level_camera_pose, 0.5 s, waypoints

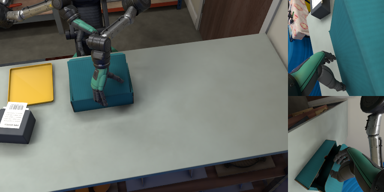R -219 940 866, -2 68 -73, 99 10 7, 30, tips 15 24 124, 21 70 125, 4 68 125, -12 70 121, -28 72 110. L -118 983 705, 55 84 1, 67 -45 60, 90, tips 15 6 124, 20 -99 126, 4 -100 125, -13 -100 122, -28 -98 105. Base. Camera 1885, 1 82 57, 100 -1 0
R445735466498568427599510507030t500500500i500500500m500500500r500500500l500500500 L471746426555584501567455560090t500500500i500500500m500500500r500500500l500500500 B500500500

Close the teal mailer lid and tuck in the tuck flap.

R445746462503569427599507510030i500499500m500502500 L471746427554584501565457562090t500501500l500498499
